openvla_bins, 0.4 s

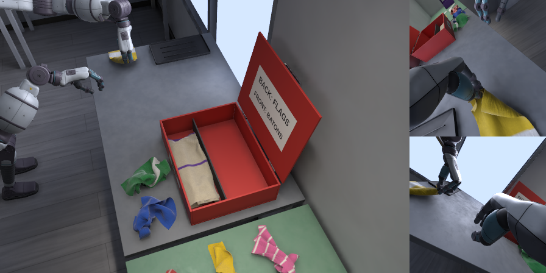R -503 -222 1638, 41 46 79, 85 -50 -15, 24, tips 21 36 153, 30 80 155, 6 80 155. L -399 -397 1831, -6 50 87, -32 -83 46, 0, tips 20 -50 154, 31 -64 155, 6 -62 155. Base. Camera 1254, 0 -63 -78

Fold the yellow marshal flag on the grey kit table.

128 128 128 128 128 128 51 128 128 128 128 128 128 128 128 128 136 158 126 137 126 129 0 128 128 128 128 128 128 128 128 128 128 128 128
